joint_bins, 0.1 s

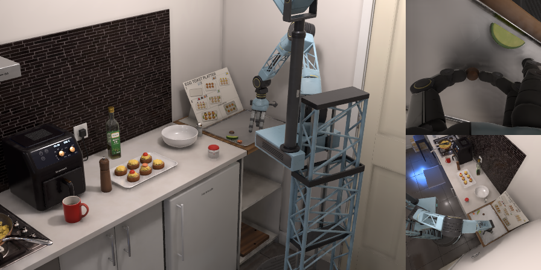R joints 31 54 22 98 -33 35 -122, 728 -182 22, 0 0 -100, -67 74 0, 24, tips 0 -26 158, 30 109 169, 0 21 159, -30 109 169. Torso joints 653. Camera -1778 1578 1354, 80 -43 -42, -48 -88 0

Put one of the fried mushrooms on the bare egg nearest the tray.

127 123 130 131 130 130 130 15 128 128 128 128 128 128 128 128 128 128 128 128 128
